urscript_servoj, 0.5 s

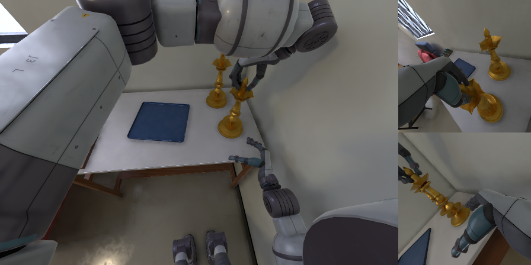R joints -22 8 8 140 4 -27 88, 438 -248 89, 74 57 -35, 58 -81 -8, 119, tips 21 -14 152, 30 130 154, 6 130 155. L joints 118 -10 -95 81 76 -115 141, 629 -263 303, -1 1 -100, -57 -82 0, 25, tips 22 -36 154, 34 -80 155, 9 -81 155. Torso joints 495. Camera 177 -10 650, 56 -8 -82, -13 -99 0
servoj([-0.3869, 0.1438, 0.1400, 2.4496, 0.0777, -0.4713, 1.5424]) # right
rq_move(0) # right
set_thumb([0.021, -0.014, 0.152]) # right
set_index([0.030, 0.130, 0.154]) # right
set_middle([0.006, 0.130, 0.155]) # right
servoj([2.0667, -0.1759, -1.6604, 1.4184, 1.3336, -2.0146, 2.4672]) # left
rq_move(202) # left
set_thumb([0.022, -0.036, 0.154]) # left
set_index([0.034, -0.080, 0.155]) # left
set_middle([0.009, -0.081, 0.155]) # left
set_torso([0.495])

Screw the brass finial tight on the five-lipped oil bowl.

servoj([2.0696, -0.1716, -1.6618, 1.4297, 1.3247, -2.0053, 2.4475]) # left
rq_move(246) # left
set_thumb([0.022, -0.048, 0.151]) # left
set_index([0.033, -0.072, 0.153]) # left
set_middle([0.009, -0.075, 0.153]) # left
